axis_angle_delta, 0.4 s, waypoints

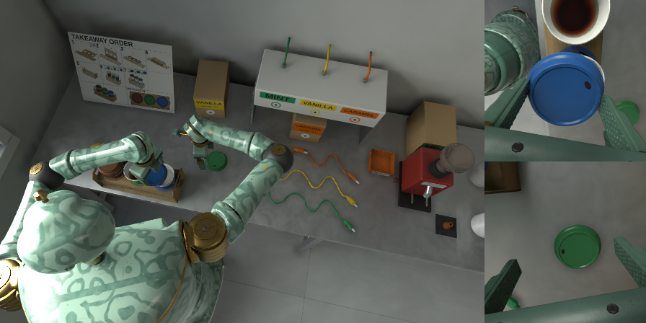R 427 -273 116, 0 1 -100, 97 -26 0, 110. L 358 -89 205, 0 2 -100, 76 -65 -1, 82. Base. Camera -87 -286 1277, 36 -10 -93, -23 -97 1

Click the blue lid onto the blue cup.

right position: 0.4 -3.4 -3.1; rotation: -0.02 -0.18 -0.98 0.4
left position: -0.1 -0.9 -0.1; rotation: -0.98 -0.20 0.03 0.6; gripper: 7.9
base: 0.0 0.0 0.0
